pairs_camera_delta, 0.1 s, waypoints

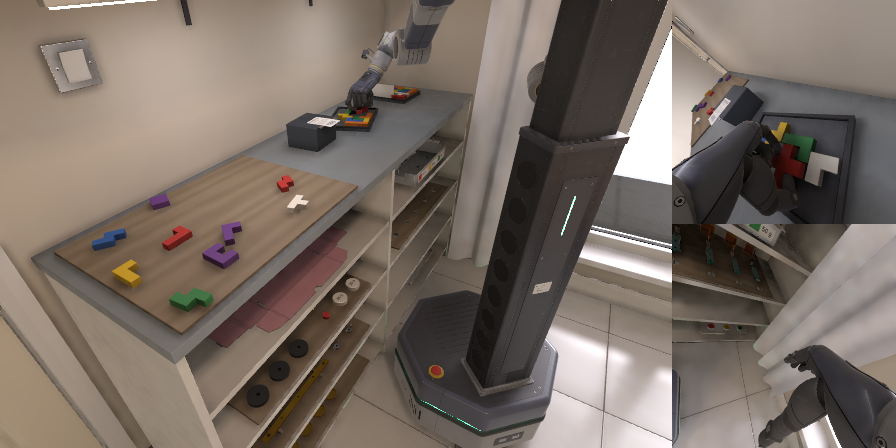R 741 -75 1314, 4 83 55, -22 -53 82, 96, tips 15 -12 123, 21 106 124, 4 106 125, -13 107 122, -28 104 102. L 87 -410 1367, 4 82 57, 84 -34 43, 18, tips 17 -23 107, 17 -68 108, 7 -45 63, -10 -43 56, -22 -42 51. Base. Camera 1327, -4 -83 -56

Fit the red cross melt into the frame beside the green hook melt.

R: position x=+0 y=+0 z=+0 rotation rx=+0.3 ry=+0.4 rz=+0.2 thumb thumb_x=+0 thumb_y=+0 thumb_z=+0 | L: position x=-1 y=+4 z=+5 rotation rx=+0.3 ry=+1.8 rz=+1.8 grip=-15 thumb thumb_x=+0 thumb_y=-7 thumb_z=-3 index index_x=+1 index_y=+9 index_z=-4 middle middle_x=+0 middle_y=+0 middle_z=+0 ring ring_x=+0 ring_y=+1 ring_z=+0 little little_x=+1 little_y=+0 little_z=+0
